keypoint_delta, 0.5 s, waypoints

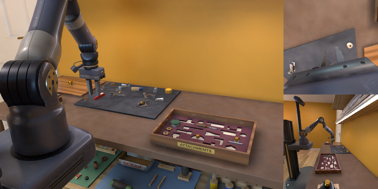R -242 453 1154, 0 100 0, -89 0 46, 31. Base. Camera 515, -2 38 92, 100 6 0

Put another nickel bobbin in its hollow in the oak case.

R444508549500500501500500501
